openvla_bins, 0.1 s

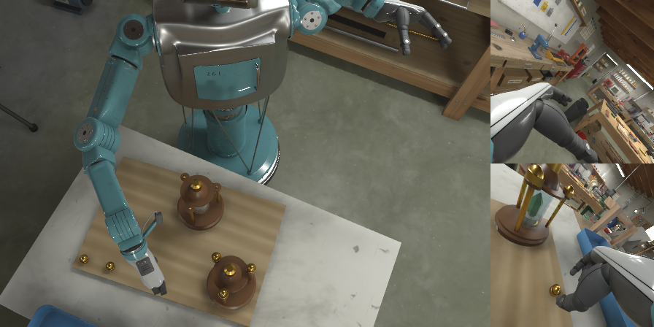R -232 308 1359, -1 42 91, 44 82 -37, 30, tips 15 16 124, 15 78 125, 6 44 74. L 406 -264 1153, 37 90 -24, -89 27 -38, 96, tips 15 12 123, 21 -106 124, 4 -106 125. Camera 1437, 0 -42 -91

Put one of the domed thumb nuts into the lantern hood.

128 131 135 128 124 120 56 128 128 128 128 128 128 128 128 128 128 128 128 128 128 128 255 128 128 128 128 128 128 128 128 128
